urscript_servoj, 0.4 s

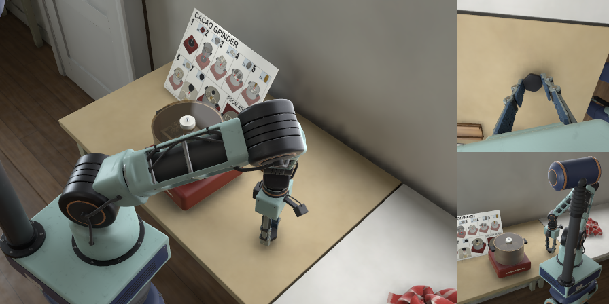R joints 63 57 40 119 -72 35 -67, 381 -194 35, -1 0 -100, -99 -13 1, 41. Torso joints 448. Base. Camera -314 -543 1160, 56 39 -73, 58 -82 0
servoj([1.1031, 0.9862, 0.6951, 2.0832, -1.2567, 0.6037, -1.1707])
rq_move(178)
set_torso([0.448])
set_base([0.000, 0.000, 0.0000])

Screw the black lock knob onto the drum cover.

servoj([1.1536, 0.8775, 0.8469, 2.1482, -1.1320, 0.6926, -1.3006])
rq_move(196)
